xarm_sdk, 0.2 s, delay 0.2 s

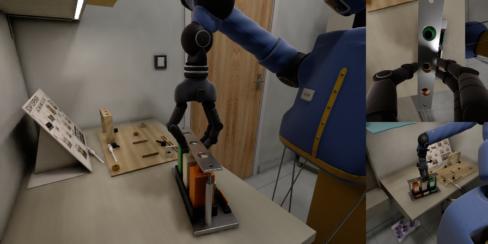R 633 103 177, 1 0 -100, -100 -6 -1, 38, tips 0 -31 176, 15 29 178, -15 30 178. Base. Camera 752 592 401, -17 -93 -31, -98 18 0
arm.set_servo_cartesian([632.8, 103.3, 176.7, -179.5, 0.1, -86.4])
arm.set_gripper_position(210)
arm.move_thumb(0.0, -30.6, 175.9)
arm.move_index(15.2, 29.5, 177.9)
arm.move_middle(-15.2, 29.6, 177.6)
base.move(0.0, 0.0, 0.0)

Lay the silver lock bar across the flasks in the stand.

arm.set_servo_cartesian([634.4, 105.2, 171.3, -179.2, -0.2, -86.9])
arm.set_gripper_position(126)
arm.move_thumb(0.0, -3.8, 165.6)
arm.move_index(15.2, 7.2, 170.3)
arm.move_middle(-15.2, 8.2, 171.1)
base.move(0.1, -0.1, 0.0)
